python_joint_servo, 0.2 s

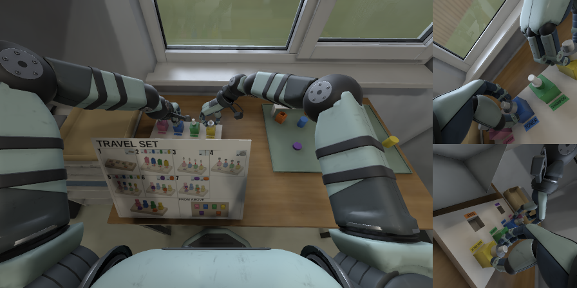R joints 107 3 35 62 -3 -42 -81, 574 22 854, 1 0 -100, 0 100 0, 25, tips 12 20 104, 20 57 105, 6 58 106, -8 34 55. L joints 123 16 28 99 27 11 -11, 584 162 853, 0 -1 -100, -100 0 0, 27, tips 13 -19 104, 20 -59 105, 6 -59 105, -8 -33 56. Torso joints 680. Base. Head 0 57. Camera 125 0 1399, 54 0 -84, 0 -100 0
right.servo_j([1.861, 0.051, 0.617, 1.082, -0.048, -0.739, -1.418])
right.gripper.move(0.025)
right.move_thumb(0.012, 0.020, 0.104)
right.move_index(0.020, 0.057, 0.105)
right.move_middle(0.006, 0.058, 0.106)
right.move_ring(-0.008, 0.034, 0.055)
left.servo_j([2.153, 0.275, 0.483, 1.725, 0.468, 0.199, -0.200])
left.gripper.move(0.027)
left.move_thumb(0.013, -0.019, 0.104)
left.move_index(0.020, -0.059, 0.105)
left.move_middle(0.006, -0.059, 0.105)
left.move_ring(-0.008, -0.033, 0.056)
torso.move(0.680)
base.move(0.000, 0.000, 0.000)
head.move(0.000, 1.000)

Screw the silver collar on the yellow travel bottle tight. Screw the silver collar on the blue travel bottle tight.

right.servo_j([1.738, -0.046, 0.581, 0.757, -0.160, -1.112, -1.586])
right.gripper.move(0.016)
right.move_thumb(0.012, 0.024, 0.104)
right.move_index(0.020, 0.051, 0.106)
right.move_middle(0.006, 0.051, 0.106)
left.servo_j([2.117, 0.157, 0.557, 1.665, 0.750, 0.176, 0.204])
left.gripper.move(0.019)
left.move_thumb(0.013, -0.023, 0.104)
left.move_index(0.020, -0.054, 0.105)
left.move_middle(0.006, -0.054, 0.105)
